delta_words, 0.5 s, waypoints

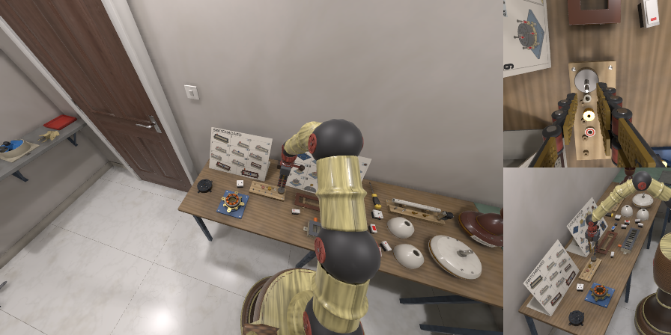R 184 832 580, -1 100 -1, -29 -1 -96, 26. Base. Camera 958, 0 77 64, 100 0 0

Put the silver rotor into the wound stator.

R right 2 down 48 tipright 1 B500500500
